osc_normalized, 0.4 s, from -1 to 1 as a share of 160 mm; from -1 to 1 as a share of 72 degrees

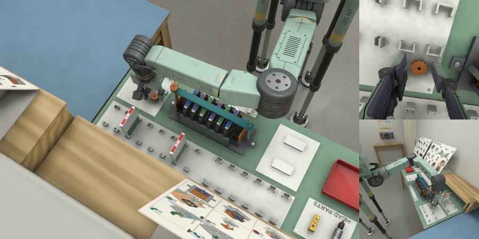R 578 -348 27, 0 0 -100, -3 100 0, 38. Base. Camera 1029 35 1146, -33 -22 -92, -39 92 -9

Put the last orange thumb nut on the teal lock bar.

[0.001, 0.005, -0.016, -0.006, 0.001, 0.000, 1.00, 0.000, 0.000, 0.000]
